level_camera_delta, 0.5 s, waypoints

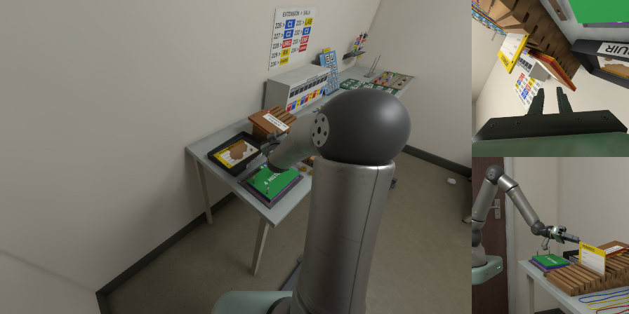R 169 441 639, 13 19 97, -82 57 0, 24. Base. Head 0 42. Camera 588, 0 67 74, 100 0 0

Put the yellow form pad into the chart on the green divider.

R550505511517551540500 B500500500
